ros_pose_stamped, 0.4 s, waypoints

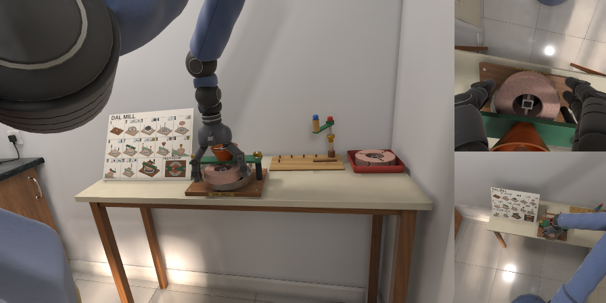R 495 -626 80, 4 -3 -100, 63 78 0, 136, tips 0 -81 177, 15 78 179, -15 79 179. Base. Camera -239 -252 428, 83 -46 -32, -52 -85 -12
pose: {position: {x: 0.4955, y: -0.6259, z: 0.0804}, orientation: {x: 0.334, y: 0.942, z: -0.009, w: 0.022}}
gripper: {position: 0.1363}
thumb: {thumb_x: 0.0000, thumb_y: -0.0807, thumb_z: 0.1769}
index: {index_x: 0.0152, index_y: 0.0777, index_z: 0.1786}
middle: {middle_x: -0.0152, middle_y: 0.0786, middle_z: 0.1785}
base: {forward: 0.0000, left: 0.0000, turn_left: 0.000}

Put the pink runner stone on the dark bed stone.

pose: {position: {x: 0.4738, y: -0.6056, z: 0.0811}, orientation: {x: 0.325, y: 0.944, z: -0.019, w: 0.042}}
gripper: {position: 0.1357}
thumb: {thumb_x: 0.0000, thumb_y: -0.0806, thumb_z: 0.1770}
index: {index_x: 0.0152, index_y: 0.0781, index_z: 0.1785}
middle: {middle_x: -0.0152, middle_y: 0.0784, middle_z: 0.1786}
